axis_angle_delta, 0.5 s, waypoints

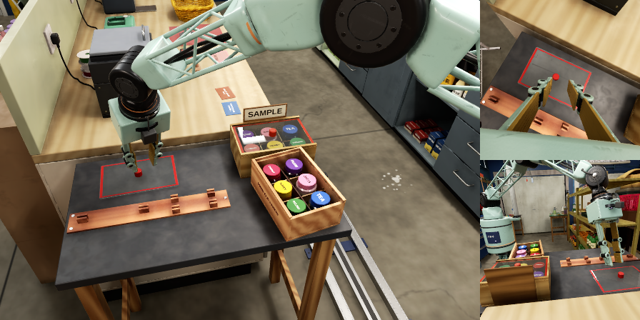R 829 827 79, 34 11 -93, 32 -95 0, 44. Base. Camera 7 737 740, 75 -17 -64, -22 -98 0

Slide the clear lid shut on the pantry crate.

position: 1.5 2.1 -0.7; rotation: 0.32 -0.60 0.73 3.9
base: 0.0 0.0 0.0
